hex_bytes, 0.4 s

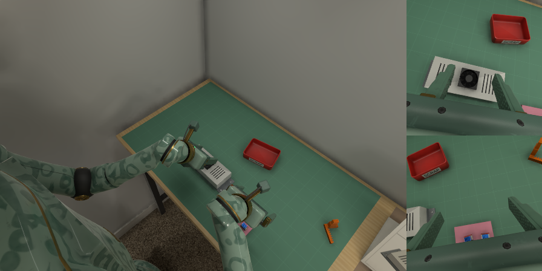R 133 716 319, 47 77 43, 68 -1 -73, 110. L -11 720 497, 48 75 45, 69 -1 -72, 64. Base. Camera 832, -2 78 63, 100 3 0

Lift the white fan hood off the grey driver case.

8008008008008008000008008008008008008006B088489D7BF
